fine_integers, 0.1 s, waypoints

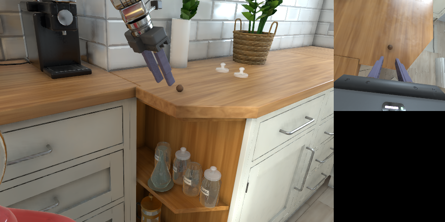R 590 -196 452, 31 -37 -87, -69 -72 6, 43. Camera -159 -257 658, 92 6 -38, 9 -100 5
59016,-19606,45226,26367,-10307,6437,4325

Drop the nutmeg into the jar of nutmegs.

63067,-23774,44803,27275,-10419,5862,4325
